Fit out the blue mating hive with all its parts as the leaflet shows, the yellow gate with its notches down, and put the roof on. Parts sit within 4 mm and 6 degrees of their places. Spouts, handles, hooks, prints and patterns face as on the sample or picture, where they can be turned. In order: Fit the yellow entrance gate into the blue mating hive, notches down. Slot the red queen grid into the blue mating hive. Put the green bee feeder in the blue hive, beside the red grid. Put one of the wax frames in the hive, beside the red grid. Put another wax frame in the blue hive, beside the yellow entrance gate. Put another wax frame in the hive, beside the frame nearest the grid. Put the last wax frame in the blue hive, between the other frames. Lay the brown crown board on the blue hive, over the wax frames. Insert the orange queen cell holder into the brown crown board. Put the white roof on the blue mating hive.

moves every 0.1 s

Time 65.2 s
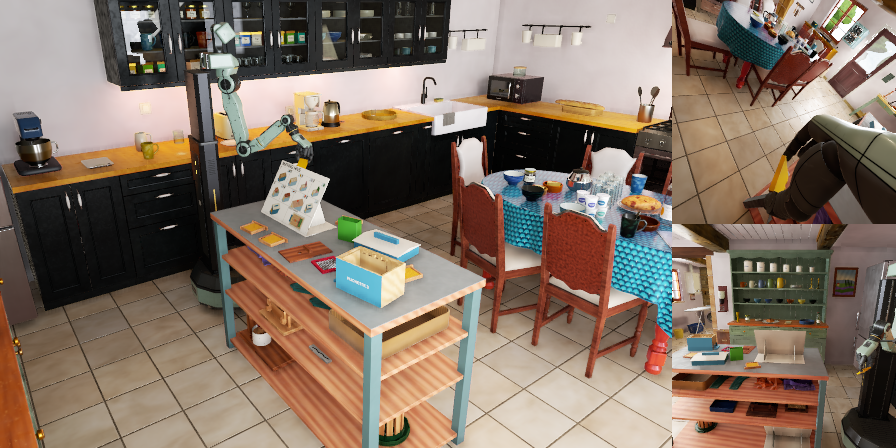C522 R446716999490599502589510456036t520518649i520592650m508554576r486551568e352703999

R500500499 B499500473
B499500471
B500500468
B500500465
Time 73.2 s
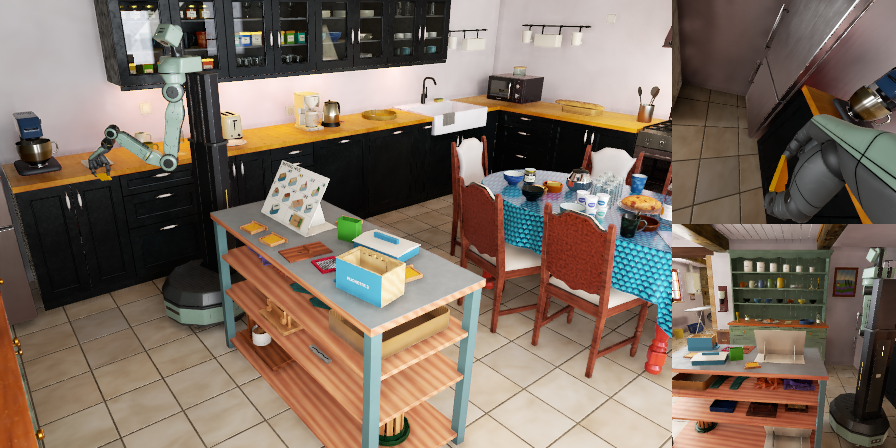C522 R155716966510599502401510508036t521519648i520593650m508554576r486551568e250703981

B554499476
B549499478
B544499481
B538499484
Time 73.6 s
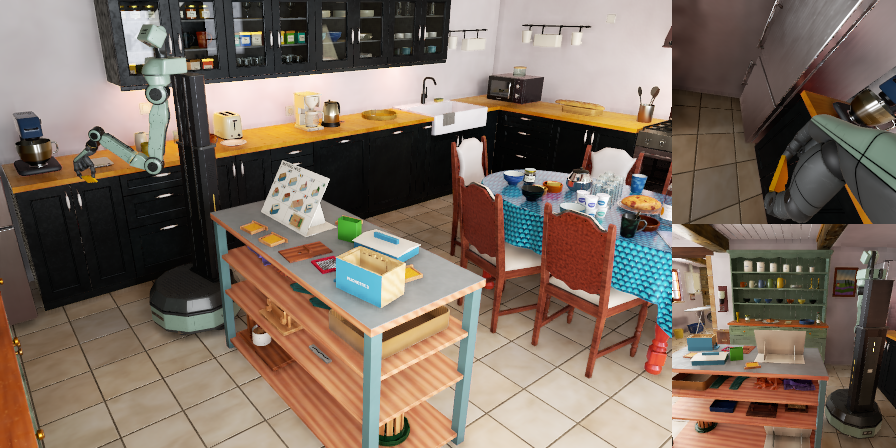C522 R138716958510599501402510515036t521519648i520593650m508554576r486551568e235703966

R501499500 B531499487
B524499491
B516500494
B507500498
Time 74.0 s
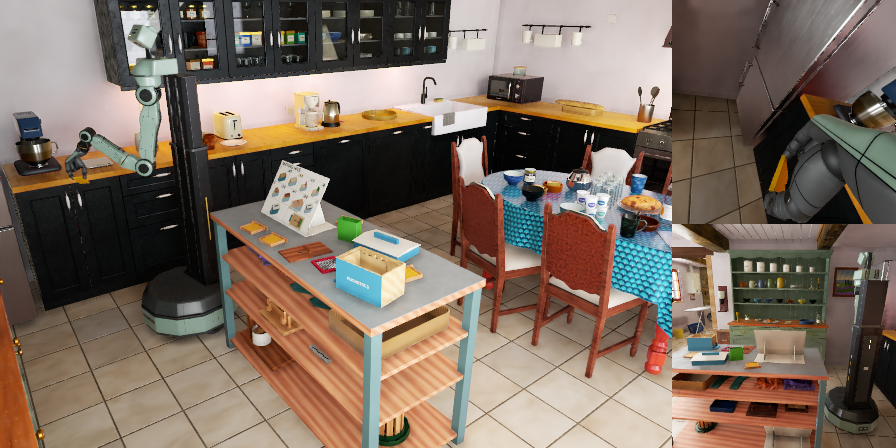C522 R130716953510599501402510518036t521519648i520593650m508554576r486551568e226703958

B504500501
B510500506
R500500500 B520500515
B529500525
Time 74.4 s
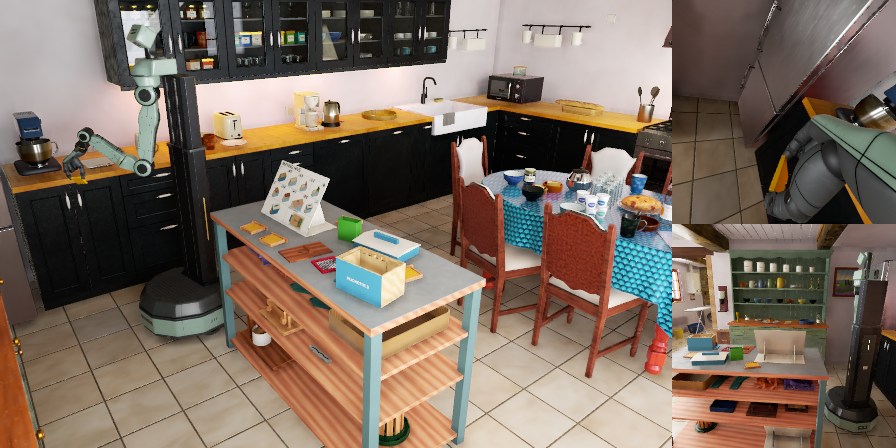C522 R128716949510600500402509516036t521519648i520593650m508554576r486551568e224703954

B537501534
R499501497 B544501541
B550502545
B554502549
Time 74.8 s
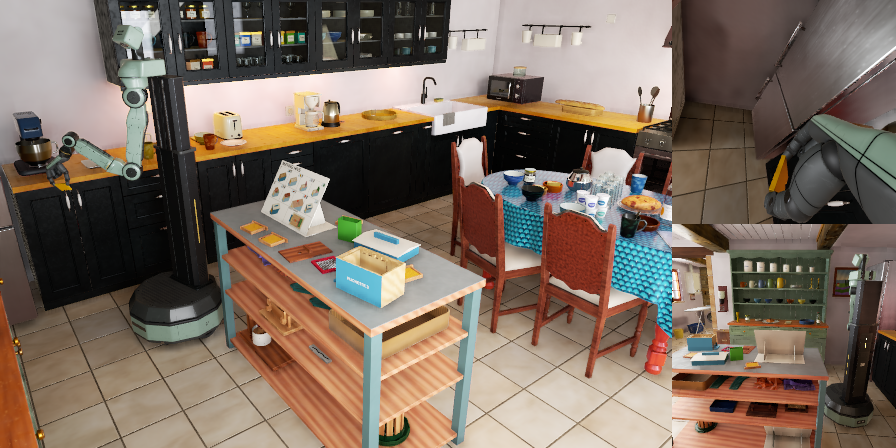C522 R119716919510599502401510505036t521519648i520593650m508554576r486551568e213703936

B557503551
B559503553
B559503552
B557503550
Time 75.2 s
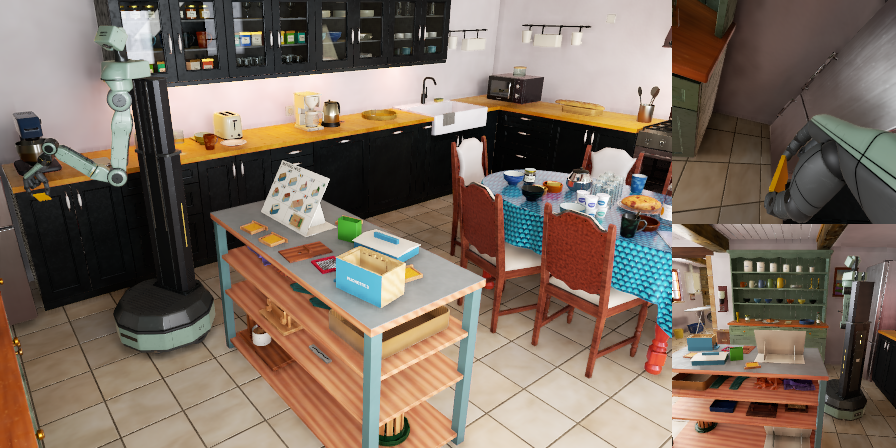C522 R112716877510599504401510489036t521519648i520593650m508554576r486551568e203703910

R501499500 B555503548
B550503543
B544502537
B537502530
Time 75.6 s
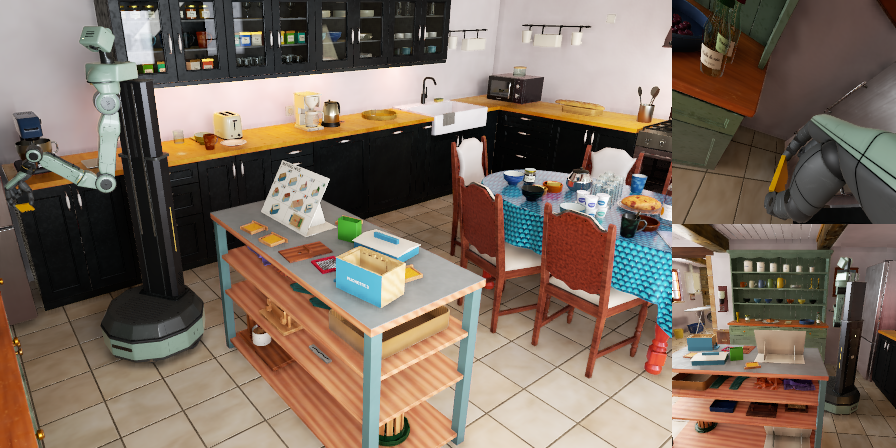C522 R112716841509599505404510476036t521519648i520593650m508554576r486551568e198703886

R501499503 B529501524
B520501516
R500499503t500517498i502482497 B511501509
hold
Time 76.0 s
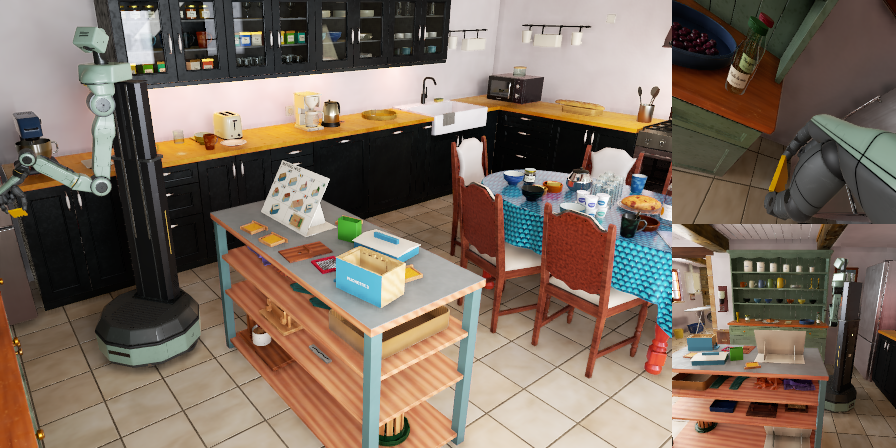C522 R113716826509599506405510470036t521519648i520593650m508554576r486551568e196703875

hold
hold
hold
hold
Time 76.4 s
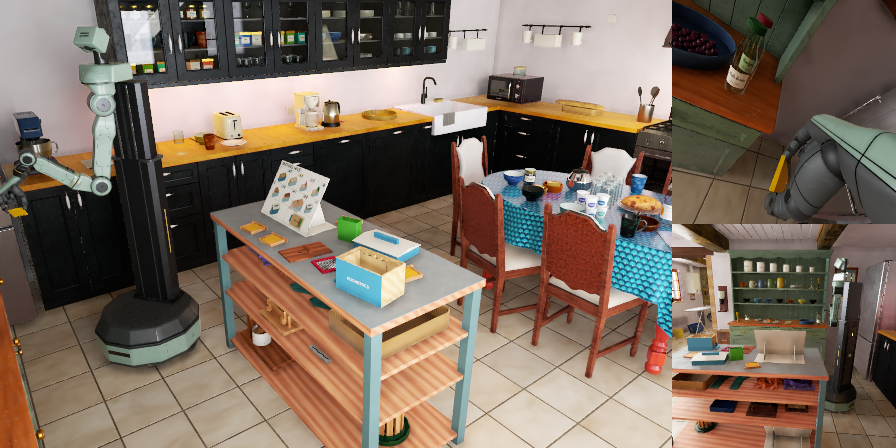C522 R113716826509599505405510470036t520518649i520593650m508554576r486551568e196703875

hold
hold
hold
B501500501
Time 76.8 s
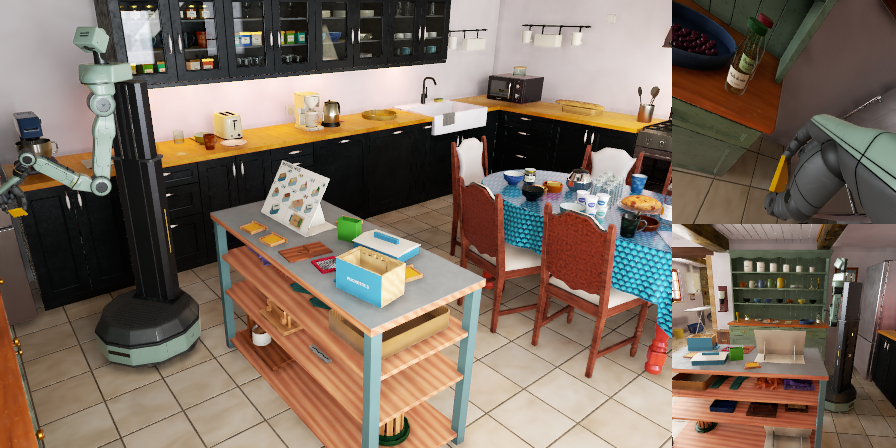C522 R113716826509599505405510470036t520518649i520593650m508554576r486551568e196703875

B503500503
B507500506
B512500510
B516500513
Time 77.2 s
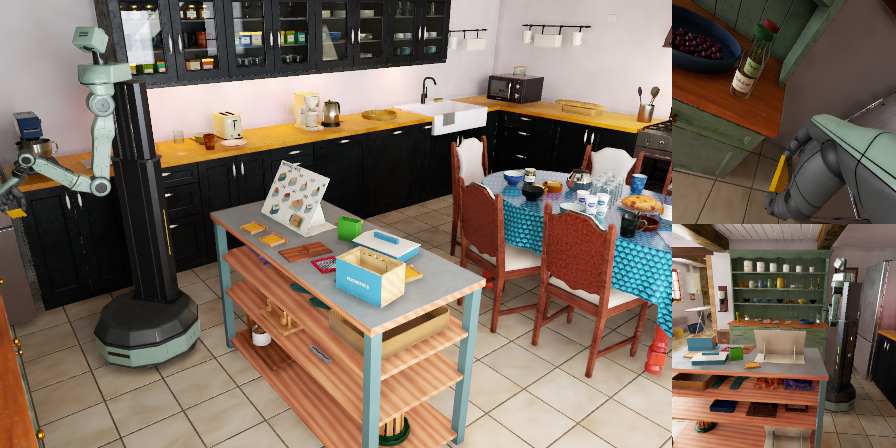C522 R114716821508600505406510468036t520518649i520593650m508554576r486551568e196703872

B519500516
B523500520
B527500524
B531501527
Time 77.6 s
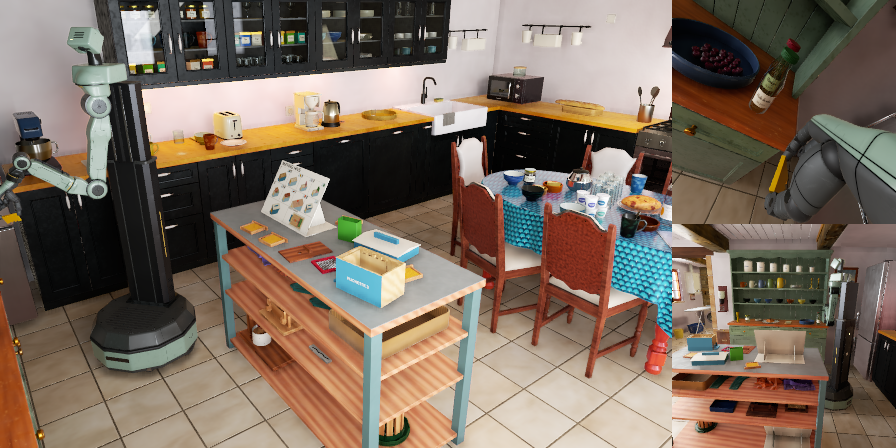C522 R117716805508599506408510462036t520518649i520593650m508554576r486551568e196703861

B535501531
R501500498 B538501533
B541501536
B544501540
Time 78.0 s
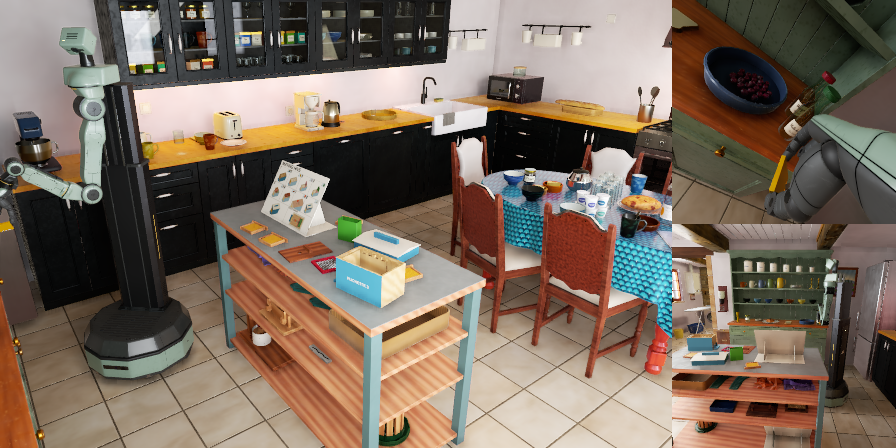C522 R125716778507599507412510453036t520518649i520593650m508554576r486551568e197703842

B547502544
B550502547
B552502548
B554503550
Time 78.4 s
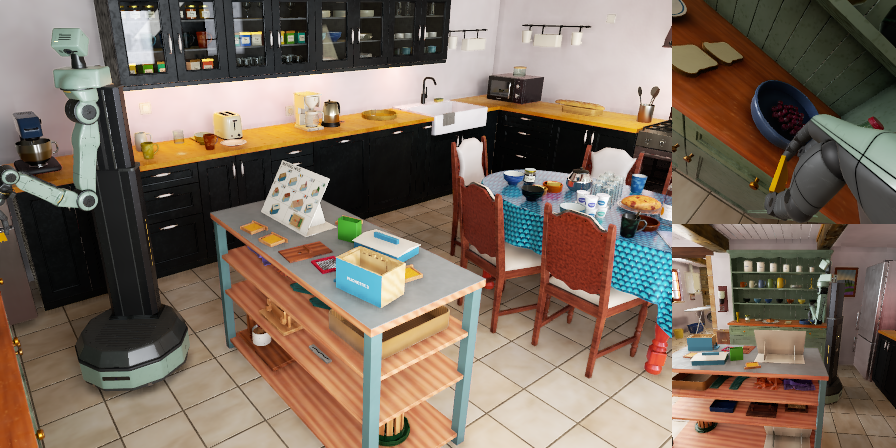C522 R139716745506599508420510441036t520518649i520593650m508554576r486551568e201703818

B557503553
B559503552
B561503554
B562503557
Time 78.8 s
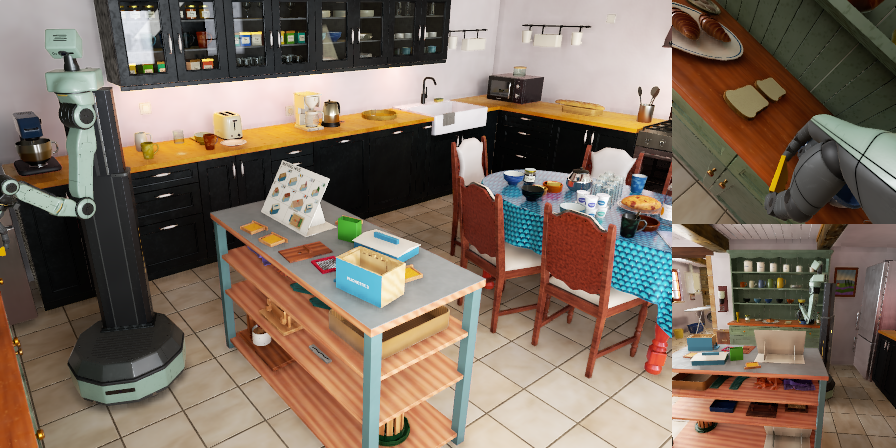C522 R161716708505599509431510428036t520518649i520593650m508554576r486551568e210703791

Rt502518498 B563504558
B564504559
B565504558
R501500500 B566504558
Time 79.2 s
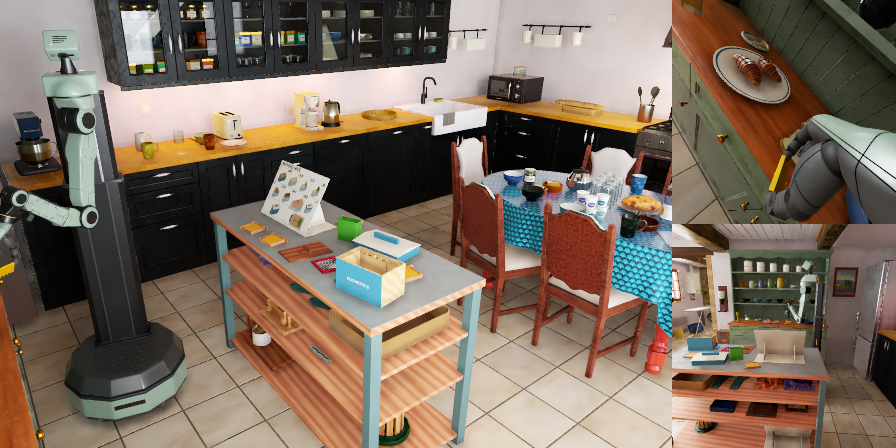C522 R193716673503599510446510417036t520518649i520593650m508554576r486551568e226703763

B566504559
B565504559
B565504560
B565504559
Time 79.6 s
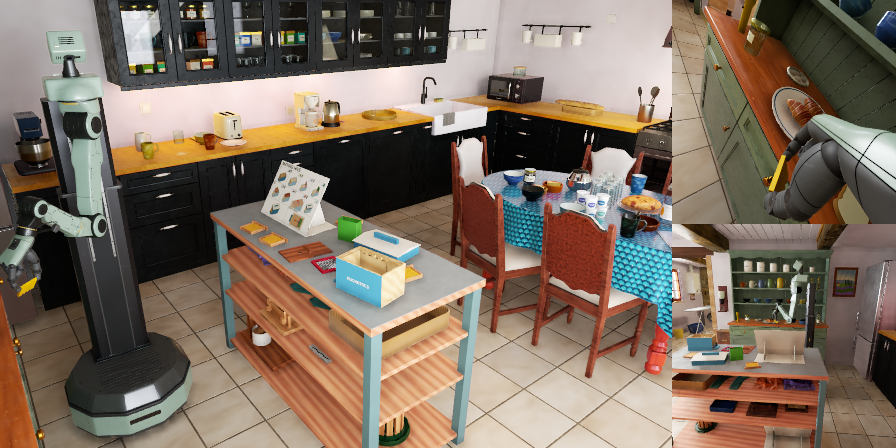C522 R232716643501599510462510408036t521518649i520593650m508554576r486551568e247703739

B564504558
B563504556
B562504555
B561504553
